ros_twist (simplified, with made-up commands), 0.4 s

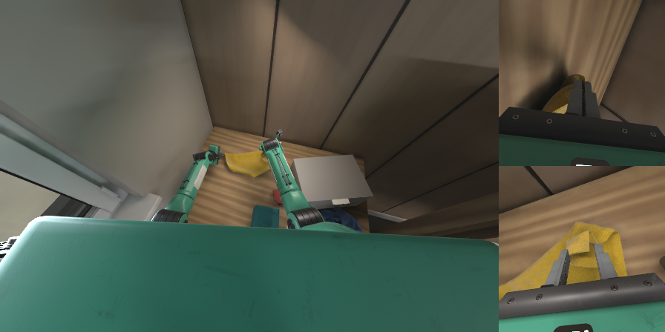R 726 -83 922, 55 -6 -83, -29 -95 -12, 39. L 733 214 866, 70 -22 -68, 67 -12 73, 2. Base. Head 3 58. Camera 125 4 1703, 53 3 -85, 5 -100 0

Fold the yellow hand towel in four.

right_twist: {linear: {x: -0.045, y: -0.016, z: -0.008}, angular: {x: 0.19, y: 0.26, z: -0.54}}
right_gripper: {position: 0.039}
left_twist: {linear: {x: 0.000, y: -0.001, z: 0.000}, angular: {x: -0.01, y: 0.00, z: 0.00}}
left_gripper: {position: 0.000}
cmd_vel: {linear: {x: 0.000, y: 0.000}, angular: {z: 0.000}}
head: {pan: 0.00, tilt: 0.00}
